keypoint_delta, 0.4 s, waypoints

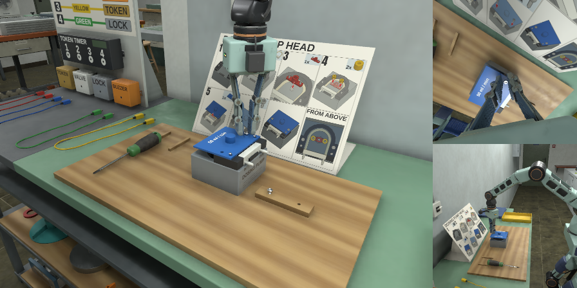R 65 273 630, 0 100 1, 98 0 19, 15. Base. Camera 1191, 0 45 89, 100 0 0

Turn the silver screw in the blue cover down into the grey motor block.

R495500495520499474480499524 B500500500
